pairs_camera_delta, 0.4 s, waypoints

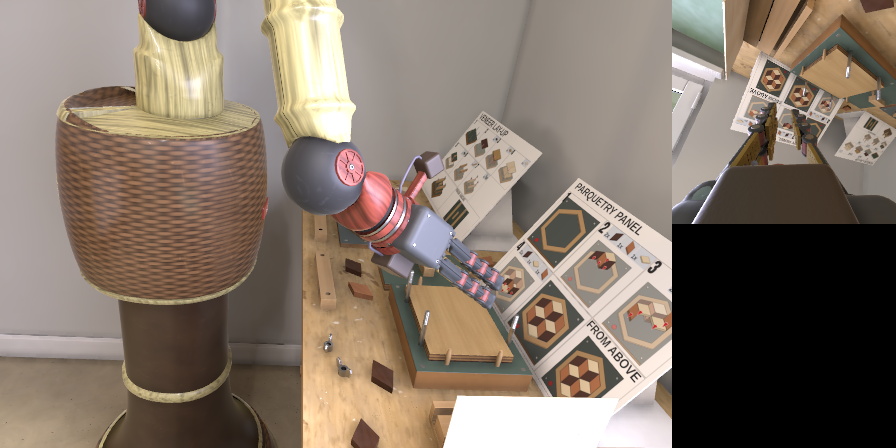R 181 77 630, 70 46 55, -55 -15 82, 22. Base. Camera 556, 10 -90 -43

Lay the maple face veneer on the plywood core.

position x=+29 y=+46 z=-58 rotation rx=+2.4 ry=+7.8 rz=+29.2
